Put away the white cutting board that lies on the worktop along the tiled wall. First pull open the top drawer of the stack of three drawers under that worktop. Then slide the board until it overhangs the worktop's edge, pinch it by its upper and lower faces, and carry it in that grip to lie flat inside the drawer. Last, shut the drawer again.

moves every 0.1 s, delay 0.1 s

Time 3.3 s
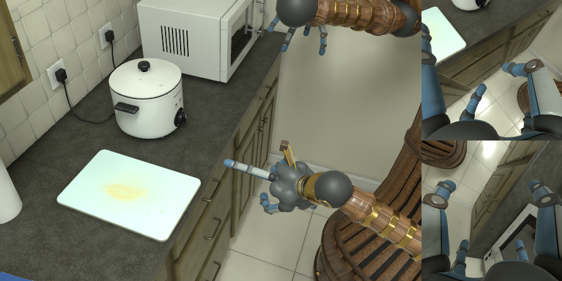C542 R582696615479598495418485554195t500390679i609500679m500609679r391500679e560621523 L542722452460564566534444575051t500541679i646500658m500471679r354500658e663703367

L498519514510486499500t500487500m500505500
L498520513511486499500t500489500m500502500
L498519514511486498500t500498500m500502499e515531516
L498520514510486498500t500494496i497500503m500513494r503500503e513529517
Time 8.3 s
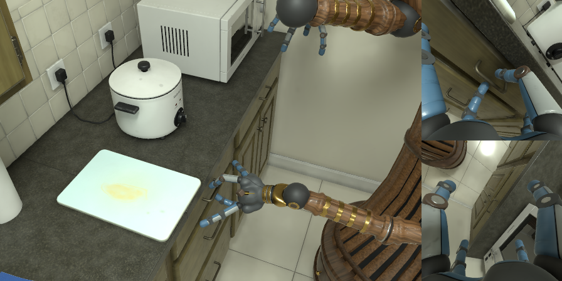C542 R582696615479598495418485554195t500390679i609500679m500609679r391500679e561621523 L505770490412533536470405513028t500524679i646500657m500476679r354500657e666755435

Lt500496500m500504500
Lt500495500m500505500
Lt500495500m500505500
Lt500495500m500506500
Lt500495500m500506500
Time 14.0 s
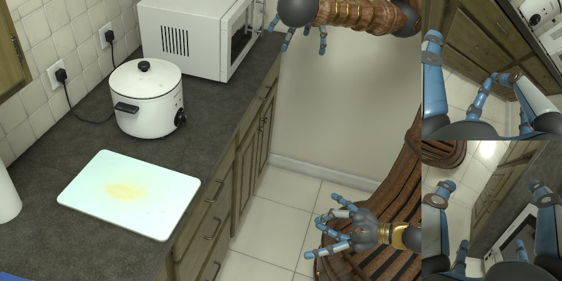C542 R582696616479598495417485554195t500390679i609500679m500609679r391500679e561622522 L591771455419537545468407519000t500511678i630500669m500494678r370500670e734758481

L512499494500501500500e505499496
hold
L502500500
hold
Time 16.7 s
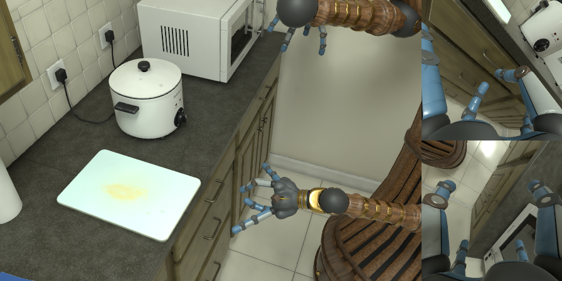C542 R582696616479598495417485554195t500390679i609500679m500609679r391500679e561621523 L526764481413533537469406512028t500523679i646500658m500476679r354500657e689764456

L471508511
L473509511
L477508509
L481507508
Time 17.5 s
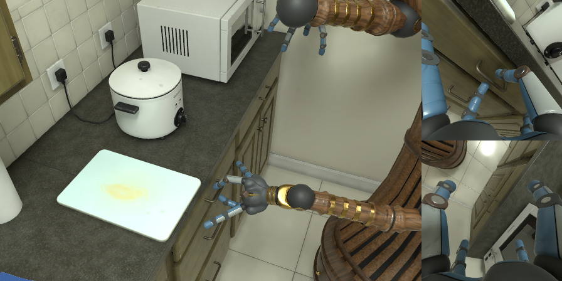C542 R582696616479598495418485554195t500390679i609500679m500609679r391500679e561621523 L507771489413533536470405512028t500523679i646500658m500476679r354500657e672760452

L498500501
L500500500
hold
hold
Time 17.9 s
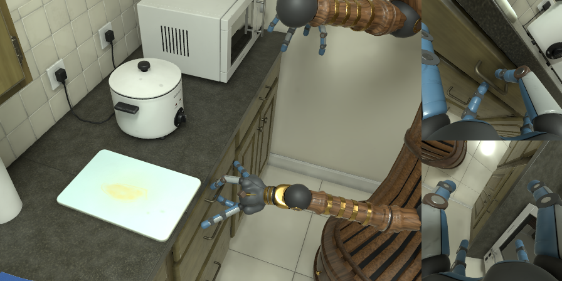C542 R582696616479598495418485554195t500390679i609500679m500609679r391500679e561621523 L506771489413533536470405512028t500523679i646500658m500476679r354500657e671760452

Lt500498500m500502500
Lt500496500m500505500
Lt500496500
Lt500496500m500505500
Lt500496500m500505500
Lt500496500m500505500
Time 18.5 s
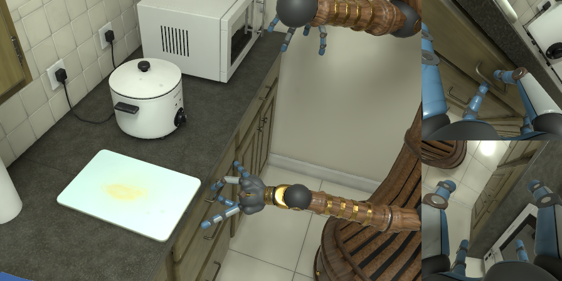C542 R582696616479598495417485554195t500390679i609500679m500609679r391500679e561621523 L506771489413533536470405512018t500519679i646500658m500481679r354500657e671760452

Lt500496500m500505500
Lt500496500m500506500
Lt500495500m500506500
Lt500495500m500506499
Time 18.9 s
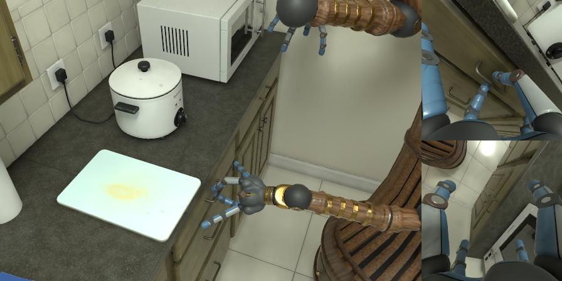C542 R582696616479598495417485554195t500390679i609500679m500609679r391500679e561621523 L506771489413533536470405512007t500514679i646500658m500487679r354500657e671760452

Lt500495500m500506499
Lt500495500
Lt500497498m500505497r501500500
Lt500488493i497500503m500518489r503500503
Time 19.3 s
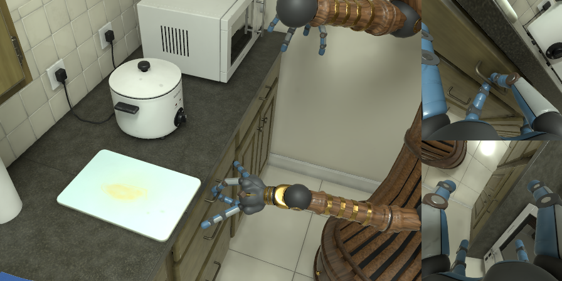C542 R582696616479598495417485554195t500390679i609500679m500609679r391500679e561621523 L506771489413533536470405512000t500509679i646500658m500492680r354500657e671760452

Lt500493496i490500508m500512494r507500506
Lt500493496m500511494r508500506
Lt500485490i492500506m500523484r509500507
L504498499t500476482i492500506m500535471r505500504
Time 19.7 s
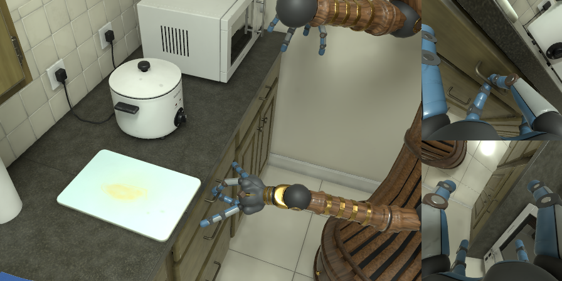C542 R582696616479598495417485554195t500390679i609500679m500609679r391500679e561621523 L506771489413533536470405512000t500506677i637500665m500496678r363500666e671760452

L509498497t500476482i492500505m500536470r502500502
L516498494i492500505m499534471r501500501
L525498489500501500500i492500505r502500501
L533498485500502499500i492500505m491535470
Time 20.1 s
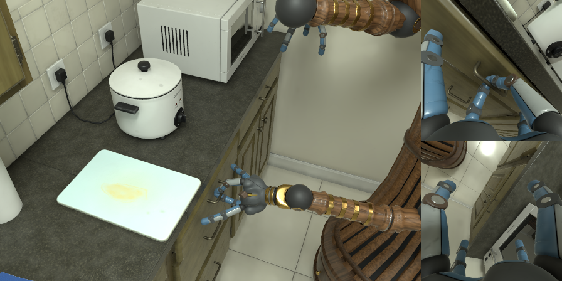C542 R581696616479598495417485554195t500390679i609500679m500609679r391500679e561621523 L509771488413533536470406512000t500504676i628500671m510497677r368500669e676761452

L541497482499502499500i492500505r502500501
L546498480i495500503
L548498479500502500500
L548498479500503499500
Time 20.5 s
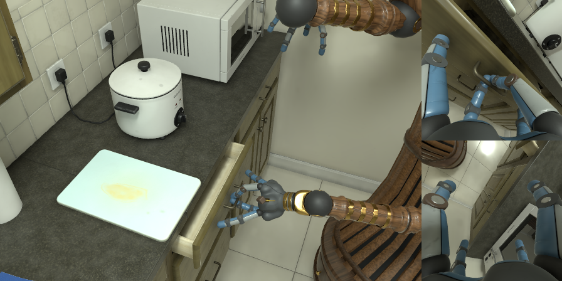C542 R582696616479598495417485554195t500390679i609500679m500609679r391500679e561621523 L526771481414534538469406514000t500504676i620500676m511497677r376500674e692764457

L548498479
L549498478500502500500
L549498478500502500500
L548498479500502500500
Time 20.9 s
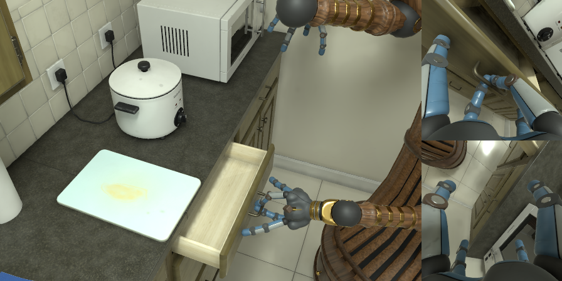C542 R582696616479598495417485554195t500390679i609500679m500609679r391500679e561621523 L546771473416535541468406515000t500504676i620500676m511497677r376500674e708765465

L548498479500502499500
L549498478499503499500
L549498478
L549498479500502500500
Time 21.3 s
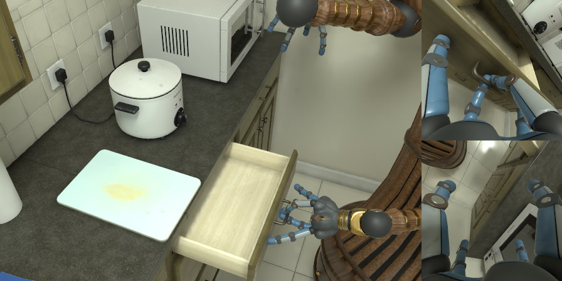C542 R582696616479598495417485554195t500390679i609500679m500609679r391500679e561621523 L566771465417536543468407517000t500504676i621499675m511497677r376500674e722762473

L548498479500503500500
L547498479500504499500i499501500
L542498481
L536499484500504500500
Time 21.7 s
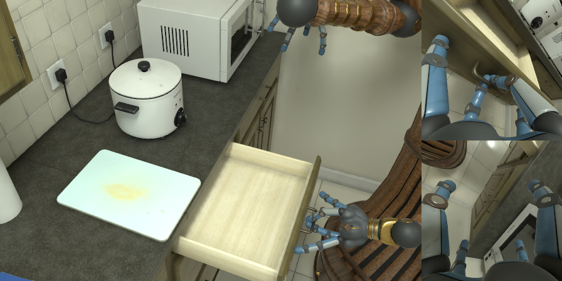C542 R582696616479598495417485554195t500390679i609500679m500609679r391500679e561621522 L585771457418537544467407517000t500504676i622499675m511497677r376500674e733759480

L527499487i496501502
L519498491i495502502
L510498494500504499500
hold
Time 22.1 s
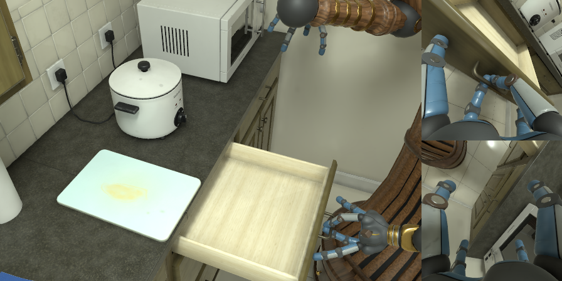C542 R582696616479598495417485554195t500390679i609500679m500609679r391500679e561622522 L594771453418537544467407518000t500504676i622498674m511497677r376500674e736757482

Li493502503
hold
Lt500482488i495501503m492528479r496500498
L504498497t500494496i498500501m497510494r499500499
L505497496t500501500i500500501m500499500r501500500
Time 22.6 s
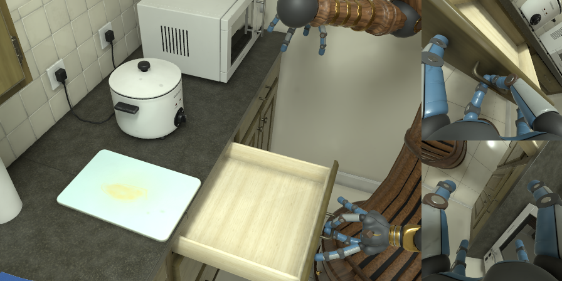C542 R582696616479598495417485554195t500390679i609500679m500609679r391500679e561622522 L594771453418538544467407518000t500504677i622498674m511496677r375500673e736757482

L506497496i499500500r501500501
L506497496t500501499i500501500m499499499
L506497496t500501498i500500499m499500498
L506497496t500504499i508500496m496496499r494500497e501501495
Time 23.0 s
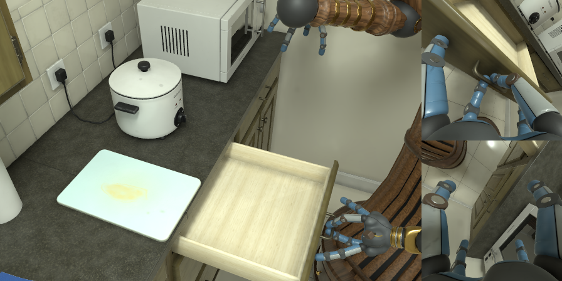C542 R582696616479598495417485554195t500390679i609500679m500609679r391500679e561622522 L596771452420538546467407519000t500509678i621499674m511491679r375500674e735758481

L507497496t500512499i514501491m495489498r488500492
L508496496t500520500i518501488m491483497r491500494
L510494494t500523500i515501490m493476497r487500490
L512492493t500519501i510501493m494479501r492500494
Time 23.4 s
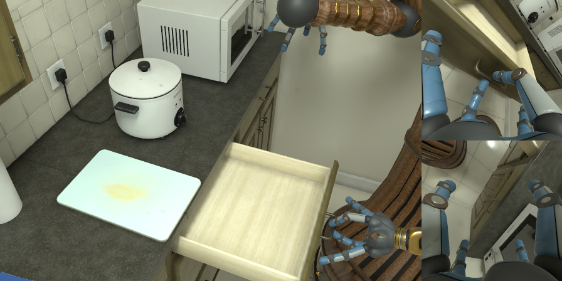C542 R582696616479598495417485554195t500390679i609500679m500609679r391500679e561622522 L599769451420538547467407519027t500525678i636499665m504479676r367500668e737758481

L512484491t500515501i506501495m498482503
L511474490499500500500t500514501i503500497m499485503r495500496e502501492
L504461492497499501500t500516500m500484501r495500496e500503484
L498452494496499501500t500517500i502500498m500482500r495500495e490506482
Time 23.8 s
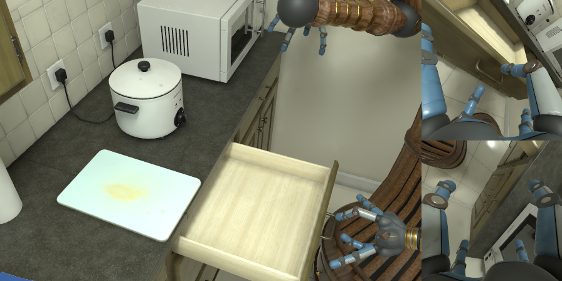C542 R582696616479598495417485554195t500390679i609500679m500609679r391500679e561622522 L603761447420538546467408520070t500546679i644500659m500456679r359500662e738758478

L494448494496499501500t500518500m500481500r495500496
L492449495496499501500t500518500m500481500r495500496
L485456497495499501500t500518500m500481500r497500497
L476465499495499501500t500518500m500481500r497500497
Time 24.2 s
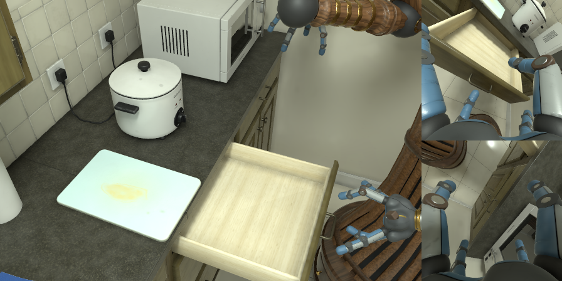C542 R582696616479598495417485554195t500390679i609500679m500609679r391500679e561622522 L600739444418540541468409526115t500568679i646500657m500434679r356500659e726762470

L464474502495499501500t500518500m500481500
L455481504494498501500t500518500m500481500
L451485505494498501500t500517500m500482500
L451486506494498502500t500517500m500482500
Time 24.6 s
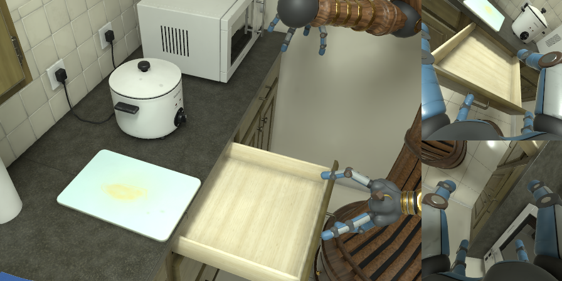C542 R582696615479598495417485554195t500390679i609500679m500609679r391500679e561622522 L582729445417543536468411533161t500591679i646500657m500411679r354500658e707765459

L451486506493498502500t500514501m500482500
L452486505493498501500
L452486505494497501500t500505500
L451486505494497502500t500504499
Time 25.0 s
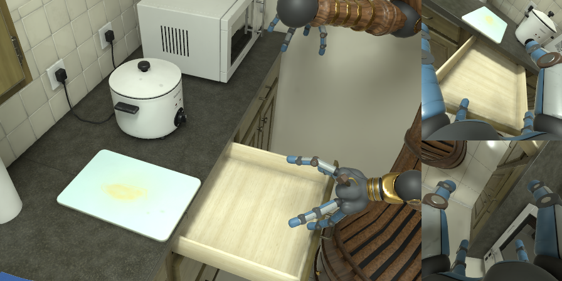C542 R582696616479598495418485554195t500390679i609500679m500609679r391500679e561621523 L560723447416545530468414540195t500608680i646500657m500391679r354500658e686763452

L450486505493498502500t500502499
L450486505493498501500
L451488506494498501500t500499500
L452491506495498501500
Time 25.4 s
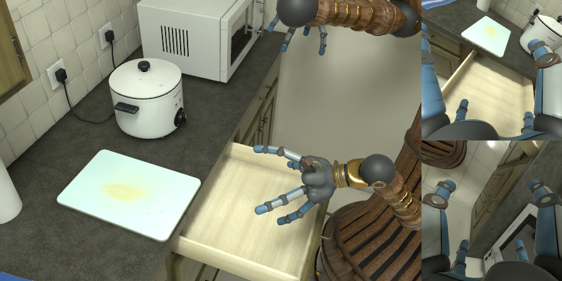C542 R582696616479598495418485554195t500390679i609500679m500609679r391500679e561621523 L537717449415547523468418547195t500610679i646500657m500390679r354500658e666758448

L451495506495498501500
L450497506495498502500
L450499507496498502500
L451499507496499501500
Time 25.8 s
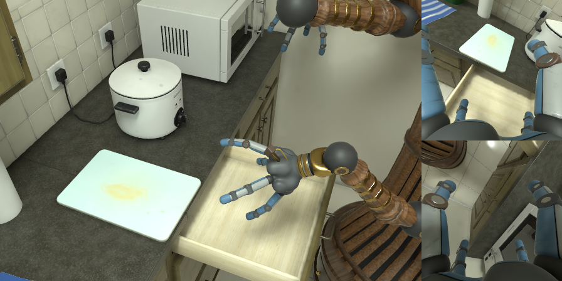C542 R582696616479598495418485554195t500390679i609500679m500609679r391500679e561621523 L515715452414547518467421552195t500610679i646500657m500390679r354500658e650751447

L451499506496499501500
L450500506496498501500
L449501507496498502500
L449500506495498502500
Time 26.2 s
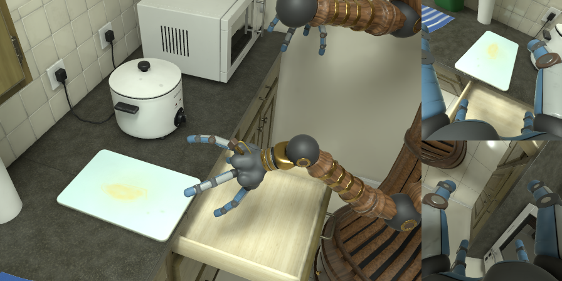C542 R582696616479598495418485554195t500390679i609500679m500609679r391500679e561621523 L492714455413548514467424556195t500610679i646500657m500390679r354500658e635741448

L451500506495499501500e468473500
L452499506496499501500e468470500
L451500505496498501500e468468503
L450500507496499502500
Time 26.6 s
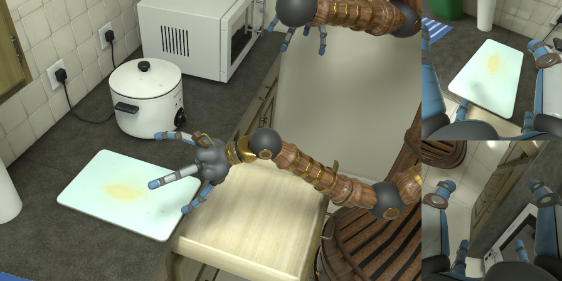C542 R582696616479598495418485554195t500390679i609500679m500609679r391500679e561621523 L469714458413548509466427560195t500610679i646500657m500390679r354500658e621728449

L449500507496499502500
L451500506496498501500
L457501505496499501500
L462501504497499501500
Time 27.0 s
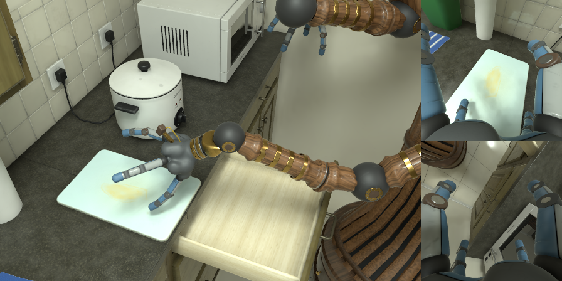C542 R582696616479598495418485554195t500390679i609500679m500609679r391500679e561621523 L446714461412548505466431564195t500610679i646500657m500390679r354500658e607709453

L471506503497499501500
L482512502
L492518501
L499518499
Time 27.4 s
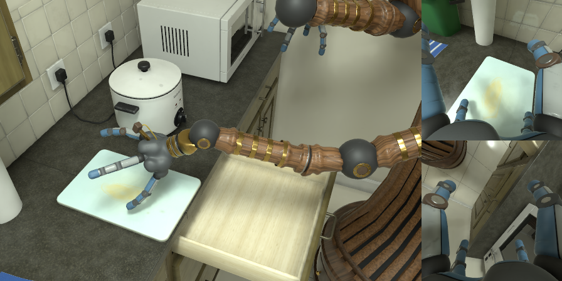C542 R582696616479598495418485554195t500390679i609500679m500609679r391500679e561621523 L434717463412547502466433566195t500610679i646500657m500390679r354500658e600696456

L502517498
L503512499
L503508500
L503507499
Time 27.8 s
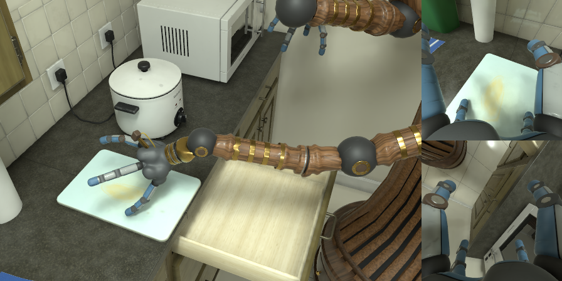C542 R582696616479598495418485554195t500390679i609500679m500609679r391500679e561621523 L434722463412547502466433566195t500610679i646500657m502391680r354500658e601697456

L504507499m497499499
L507507498m497498499
L511506497m496496498
L515505496m495494498r497496498
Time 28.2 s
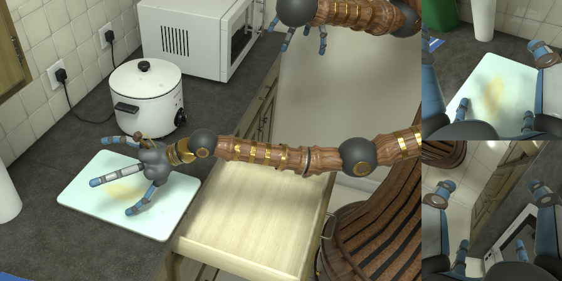C542 R582696616479598495418485554195t500390679i609500679m500609679r391500679e561621523 L435723462412547502466432565195t500610679i646500657m503395680r356503659e602701456

L518505495m494493497e510520492
L518505494m494491497r497495497
L516505495499500500500r499496499
L512506496m495490496r500496500
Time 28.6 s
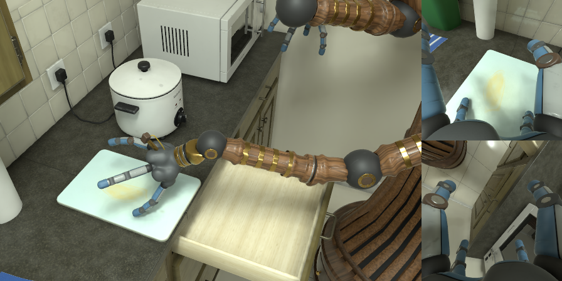C542 R582696616479598495418485554195t500390679i609500679m500609679r391500679e561621523 L441723461411546502466432565195t500610679i646500657m501395680r356501660e607709453

L508506497m495489496r500496500
Lm494489496r499496499
Lm494488495r498496498
Lm494487495r497496497
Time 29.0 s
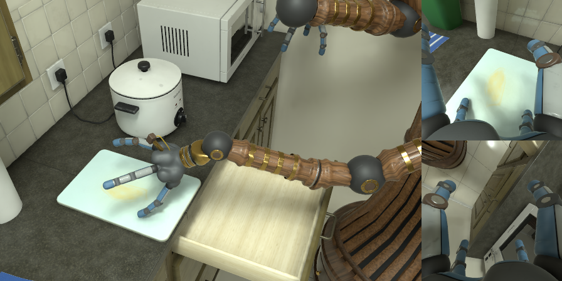C542 R582696616479598495417485554195t500390679i609500679m500609679r391500679e561621523 L443723460411546502466432566195t500610679i646500657m501394680r359500662e608711453

Lr496496496
L502509498m494486494r495496495
L502512498r494496494
L502516498m494485494r493496493
L502521498m493484493r491496491
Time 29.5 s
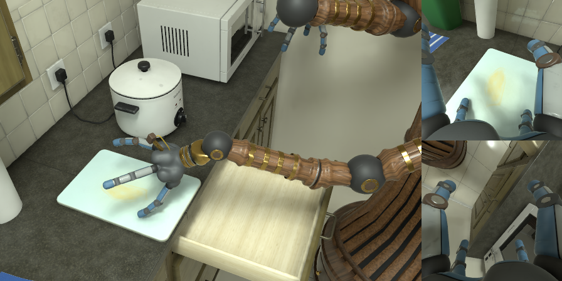C542 R582696616479598495418485554195t500390679i609500679m500609679r391500679e561621523 L444723460411546502466432566195t500610679i646500657m502394680r359501662e608711453

L502524498r490496490
L501527498m492481492r489495489
L503527498m491479491r488494488
L506526497m490477490r488493487
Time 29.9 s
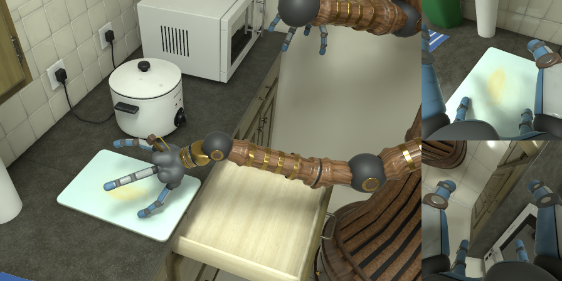C542 R582696616479598495418485554195t500390679i609500679m500609679r391500679e561622522 L444724460412547502465433565192t500610679i646500657m504398681r360504663e608710453

L509526496499500501500m489475489r487491486
L514525496m488472488r486491485
L518524495m487469487r484490483
L521523495m486467486r483490481
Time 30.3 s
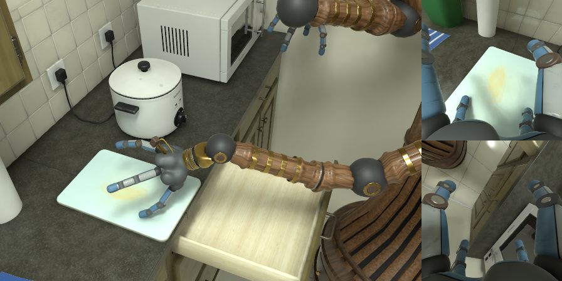C542 R582696616479598495418485554195t500390679i609500679m500609679r391500679e561622522 L447724459411546502466431564189t500610679i646500657m506401682r360506663e611716452

L520523494m485465484r483489481
R500499499 L519524494m485463483r484489482
L517524495m484462482r485488482
L513524496m484461480r485488482
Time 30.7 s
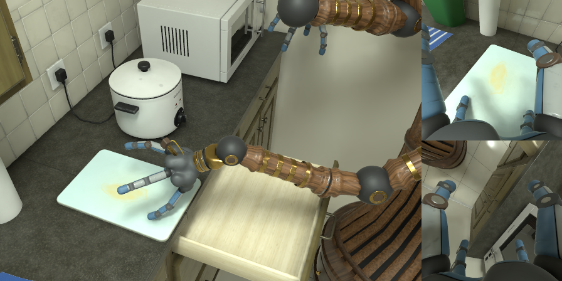C542 R582696616479598495417485554195t500390679i609500679m500609679r391500679e561622522 L454724458411545502467431564192t500609679i646500657m506398682r355505658e616722452

L510525496m483461479r485488482
Lm482460477r485487482
R501499499 Lm482459477r486487482
Lm482458476r486486482
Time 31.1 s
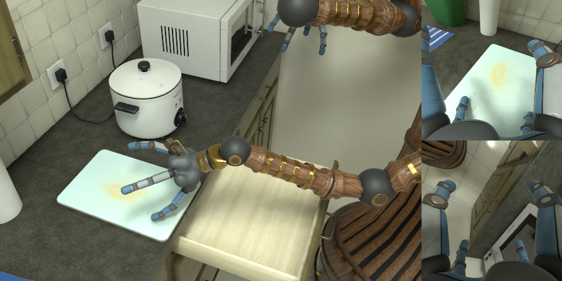C542 R582696616479598495418485554195t500390679i609500679m500609679r391500679e561622522 L455723457411545502467431564194t500610679i646500657m506396681r352503656e617723451

Lt500499500m481463479r490487487
L506523497t500492500m490491495r499494498
L506518497498500497500t500487500m493504498r501497501
L505507498498499497500t500488500m494508499r501497501e500499498
L503492499497498498500t500491500m493508499r500495500e496494498
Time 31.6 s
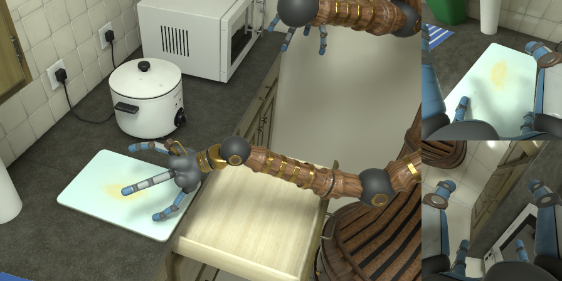C542 R582696616479598495417485554195t500390679i609500679m500609679r391500679e561621522 L456725457412547502464431563177t500599679i646500657m506403680r355505658e617723451

L501483496498497498500t500494500m496509499
R503499500 L500480492500496498500t500495500m499511500
L499487485501493496500t500494500m500511500
L497497478502491495500t500493500m500512500
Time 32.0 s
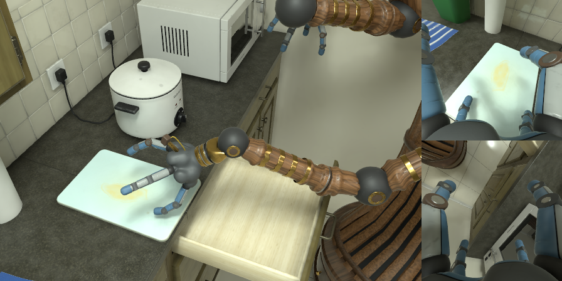C542 R582696616479598495418485554195t500390679i609500679m500609679r391500679e561621523 L455719454414551497457433560158t500591679i646500657m500413679r357500661e613718451

L495502475503490494500t500492500m500512500
L495503474503489493500t500492500m500512500
L495503474503489493500t500492500m500512500
L495503474503489493500t500492500m500512500
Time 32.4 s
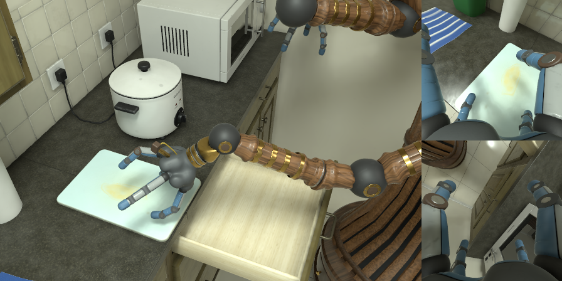C542 R582696616479598495418485554195t500390679i609500679m500609679r391500679e561621523 L452720443421560486442435550135t500581679i646500657m500427679r358500661e607709451

L495502473503489493500t500492500m500512500
L495502474503489494500t500492500m500512500
L496502478503491495500t500491500m500512500
R501499500 L498501483502493496500t500489500m500512500
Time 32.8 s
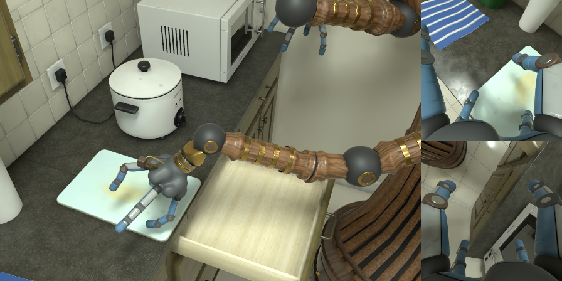C542 R582696616479598495418485554195t500390679i609500679m500609679r391500679e561621523 L449722431430568478429439536111t500571679i646500657m500441679r358500661e601696450

L500500489501496497500t500488500m500512500
Lt500488500m500512500
Lt500487500m500513500
Lt500487500m500513500
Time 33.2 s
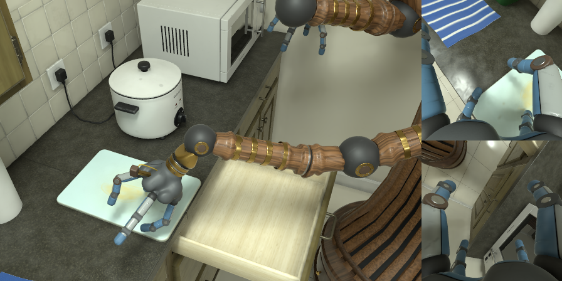C542 R582696616479598495417485554195t500390679i609500679m500609679r391500679e560621523 L449723428434571475425441532082t500557679i646500657m500455679r358500661e599691450

Lt500487500m500513500
Lt500487500m500506500
Lt500487500m500505500
L503499499t500487499
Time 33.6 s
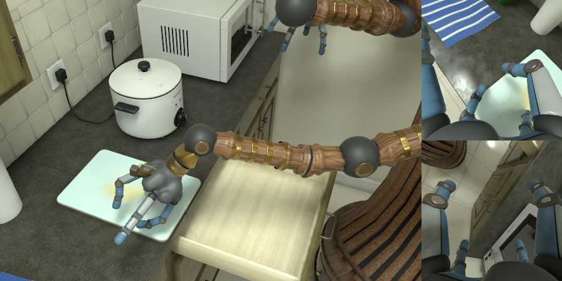C542 R582696616479598495418485554195t500390679i609500679m500609679r391500679e560621523 L449723428434571475425441532053t500540679i646500657m500468679r358500661e599691450

Lt500493497i498500502m500513495r498500498
L503499499t500498500i501500500m500501500r496500497
Lt500497499i500500501m500505498r497500497
Lt500490496i494500505m500511494r500500499
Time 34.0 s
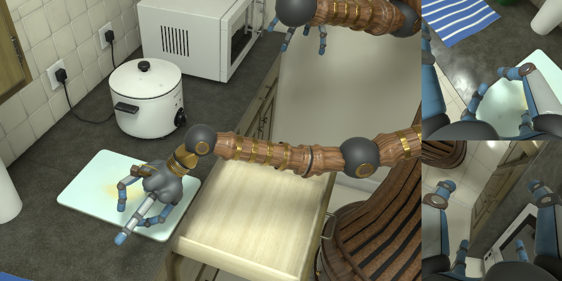C542 R582696616479598495417485554195t500390679i609500679m500609679r391500679e560621523 L449723428434571475426441532038t500532678i646500658m500474678r357500660e599692450

L502500500t500501500i499500500m500498500r498500498
L502506499t500502502i502500498m500494503
L503513499i505500496
L503517499i505500496m500495502
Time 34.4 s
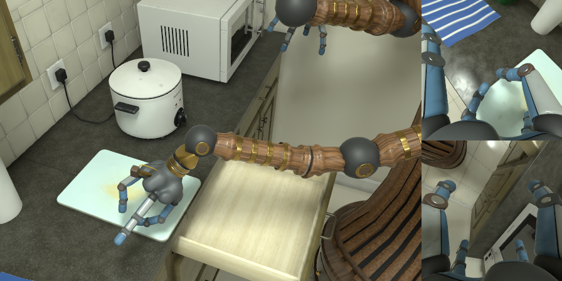C542 R582696616479598495418485554195t500390679i609500679m500609679r391500679e560621523 L449725427434571475425441532037t500530678i641500662m500473678r354500658e599693450

L502517499i505500496
L502517499i503500497
L503515500
L503516500r501498501
